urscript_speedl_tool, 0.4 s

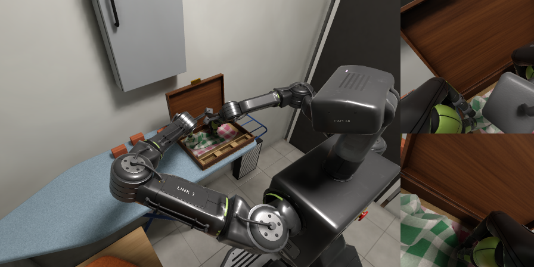R 56 718 791, 0 100 0, -45 0 89, 0, tips 16 41 126, 17 55 127, 7 44 66, -9 40 59, -21 39 54. L -54 666 699, 20 97 12, 50 1 -87, 0, tips 15 -39 125, 20 -52 126, 6 -45 63, -10 -43 56, -22 -42 51. Base. Camera 1626, -1 67 74, 100 1 0

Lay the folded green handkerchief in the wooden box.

speedl(in_tool([-0.005, -0.002, -0.012, 0.00, 0.00, -0.02]), a=5) # right
rq_move(255) # right
set_thumb([0.000, 0.000, 0.000]) # right
set_index([0.000, 0.000, 0.000]) # right
set_middle([0.000, 0.003, -0.007]) # right
set_ring([-0.002, 0.002, -0.003]) # right
set_little([-0.002, 0.005, -0.005]) # right
speedl(in_tool([0.003, 0.002, -0.008, -0.01, -0.03, 0.00]), a=5) # left
rq_move(255) # left
set_thumb([0.000, 0.000, 0.000]) # left
set_index([0.000, 0.000, 0.000]) # left
set_middle([0.000, 0.000, 0.000]) # left
set_ring([0.000, 0.000, 0.000]) # left
set_little([0.000, 0.000, 0.000]) # left
set_base([0.000, 0.000, 0.000])
